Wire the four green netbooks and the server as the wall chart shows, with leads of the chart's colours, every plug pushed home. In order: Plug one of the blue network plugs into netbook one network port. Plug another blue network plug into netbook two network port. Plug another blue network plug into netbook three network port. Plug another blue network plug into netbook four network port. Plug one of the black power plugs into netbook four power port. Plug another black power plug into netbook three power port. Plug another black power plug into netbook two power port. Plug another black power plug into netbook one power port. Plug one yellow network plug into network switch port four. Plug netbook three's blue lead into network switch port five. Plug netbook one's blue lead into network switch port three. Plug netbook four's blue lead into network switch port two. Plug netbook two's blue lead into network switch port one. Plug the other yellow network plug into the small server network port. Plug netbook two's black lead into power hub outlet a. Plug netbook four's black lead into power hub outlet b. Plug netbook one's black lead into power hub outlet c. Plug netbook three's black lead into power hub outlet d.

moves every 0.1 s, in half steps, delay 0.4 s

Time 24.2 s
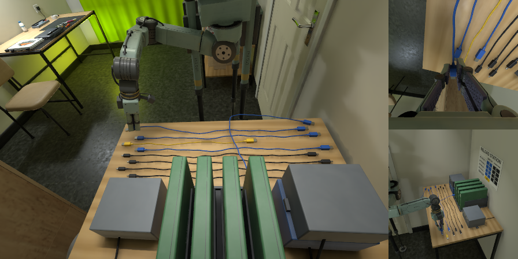C548 R426631375475597493530500405014e439576470

R533496447500448500500e494512468
R538500443500448500500e494512458
R544500437500446500500
R546500436500448500500
R550500435498448501500
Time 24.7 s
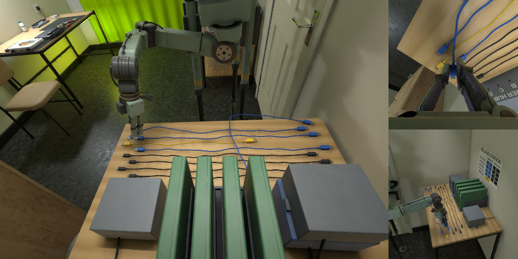C548 R431629365482597482571500430014e438579467

R556500435498448501500e502508442
R574500439500454500500
R598500448500462500500
R616500463497476499500e509498446
R622502480497490499500e512488454
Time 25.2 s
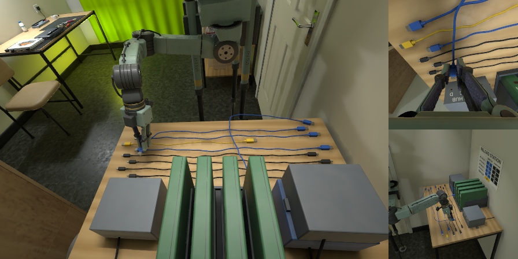C548 R443629348492597476596500471014e437583454

R625502489e515484451
R626502493e517484446
R628500492e523482437
R626502491e528480433
R625504487
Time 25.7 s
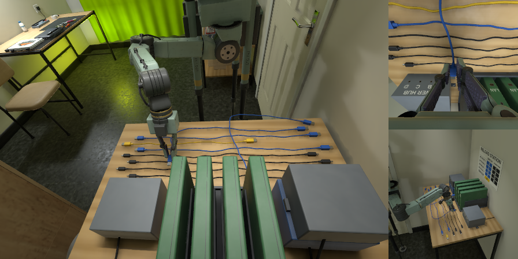C548 R470629338498597474600500494014e439582439

R618506481
R592510473
R557514464e533500442
R526514464e523500463
R507510470
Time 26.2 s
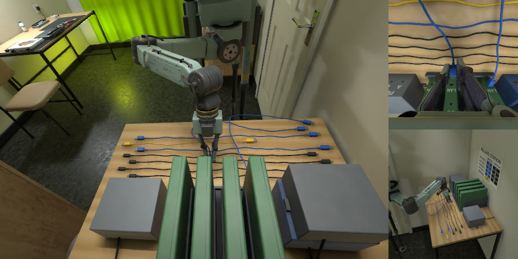C548 R503630335498597474600500494014e445577422

R497508480
R497504486500500500500
R500502494
hold
hold
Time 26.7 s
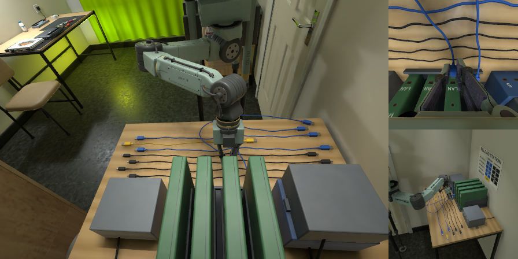C548 R514633327499597474600500494014e453577408

hold
R499500498
R499500492
R501500489
R500500487
R500500487
